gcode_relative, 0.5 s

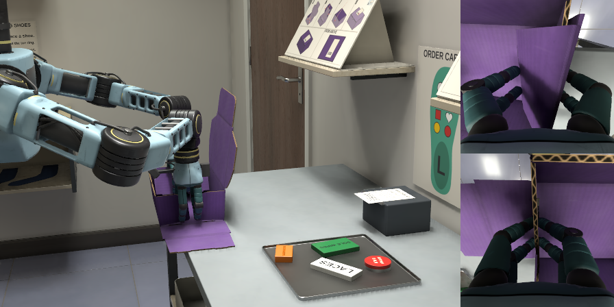R 469 -113 825, 0 0 -100, 3 100 0, 0, tips 19 -7 131, 19 7 130, -19 8 131, -19 -6 130. L 481 89 825, 0 -17 -99, 2 99 -17, 50, tips 19 35 124, 19 -32 123, -19 -32 123, -19 33 125. Base. Camera 241 -1521 1326, 22 94 -24, 97 -24 -3

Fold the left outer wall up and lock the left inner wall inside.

T2 G91 G1 X-0.3 Y1.1 Z-0.7 A0.9 B-0.2 C0.0 S48.3
T2 M100 (thumb) 0.0 -1.1 -1.8
T2 M100 (index) 0.0 1.7 -1.6
T2 M100 (middle) 0.0 1.5 -1.2
T2 M100 (ring) 0.0 -1.2 -1.6
